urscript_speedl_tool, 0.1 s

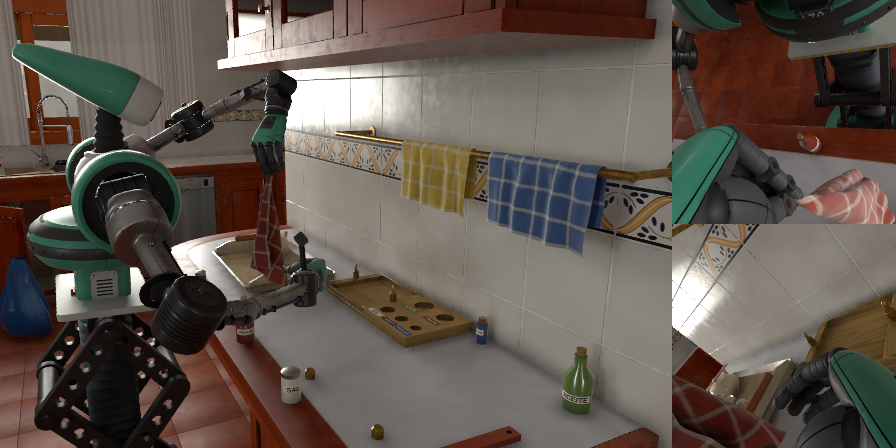R -105 422 1315, -61 16 77, 79 3 62, 33, tips 15 25 124, 21 71 125, 4 74 125, -13 73 122, -27 75 109. L -173 197 1424, 10 97 23, 40 -25 88, 0, tips 14 -49 122, 22 -52 126, 5 -51 127, -12 -47 122, -28 -49 109. Base. Camera 591, 0 23 97, 100 1 0

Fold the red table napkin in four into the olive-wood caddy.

speedl(in_tool([0.003, -0.030, 0.126, 0.27, 0.01, 0.02]), a=5) # right
rq_move(177) # right
set_thumb([0.002, 0.011, 0.002]) # right
set_index([0.000, -0.013, 0.000]) # right
set_middle([0.000, 0.000, 0.000]) # right
set_ring([0.000, -0.013, 0.000]) # right
set_little([0.000, 0.000, 0.000]) # right
speedl(in_tool([0.000, 0.000, 0.000, 0.00, 0.00, 0.00]), a=5) # left
rq_move(254) # left
set_thumb([0.000, 0.000, 0.000]) # left
set_index([0.000, 0.000, 0.000]) # left
set_middle([0.000, 0.000, 0.000]) # left
set_ring([0.000, 0.000, 0.000]) # left
set_little([0.000, 0.000, 0.000]) # left
set_base([0.000, 0.000, 0.00])
